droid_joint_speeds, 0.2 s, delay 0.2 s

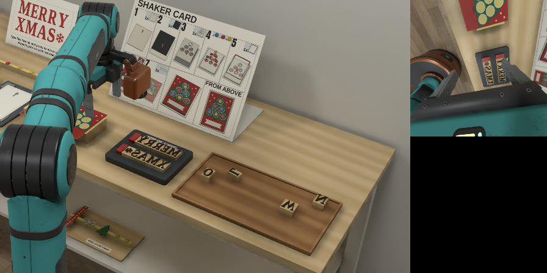R joints -33 9 88 0 83 117, 641 376 972, 0 0 -100, 100 10 0, 100. Camera -375 -634 1923, 66 46 -59, 59 -81 4

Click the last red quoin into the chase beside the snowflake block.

[0.00, 0.00, 0.00, 0.00, 0.00, 0.00, 0.09]
